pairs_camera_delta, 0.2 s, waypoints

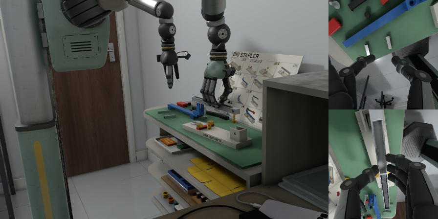R 186 -26 1155, 1 97 22, -90 11 -43, 12, tips 0 -17 144, 23 13 146, 0 13 146, -23 14 146. L 29 -116 1472, 7 97 25, -12 26 -96, 32, tips 0 26 144, 23 -103 129, 0 -24 146, -23 -102 129. Base. Camera 1203, -6 -97 -25

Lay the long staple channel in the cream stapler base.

R: position x=+7 y=+27 z=+12 rotation rx=+0.1 ry=-1.0 rz=-0.3 grip=-12 thumb thumb_x=+0 thumb_y=+20 thumb_z=-9 index index_x=+0 index_y=-11 index_z=-4 middle middle_x=+0 middle_y=-10 middle_z=-4 ring ring_x=+0 ring_y=-10 ring_z=-4 | L: position x=+0 y=+0 z=+0 rotation rx=+0.6 ry=-0.3 rz=+0.1 grip=-1 thumb thumb_x=+0 thumb_y=+0 thumb_z=+0 index index_x=+0 index_y=+0 index_z=+0 middle middle_x=+0 middle_y=+0 middle_z=+0 ring ring_x=+0 ring_y=+0 ring_z=+0 | base forward=-1 left=-1 turn_left=+0.0
